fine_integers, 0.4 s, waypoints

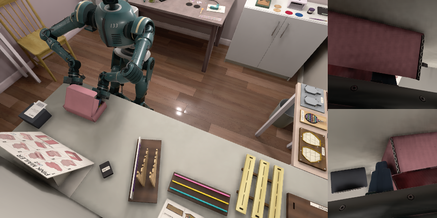R 483 -124 42, 75 24 -61, -31 95 0, 0. L 491 84 39, 84 7 -55, -8 100 1, 0. Base. Camera 868 756 976, -50 -24 -83, -45 89 1
48344,-12388,4214,-3488,22107,1715,0,49136,8401,3921,-745,21466,562,0,0,0,0

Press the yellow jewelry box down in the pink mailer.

48345,-12400,4234,-3483,22112,1709,0,49116,8013,3707,-718,21481,543,36,28,-6,0
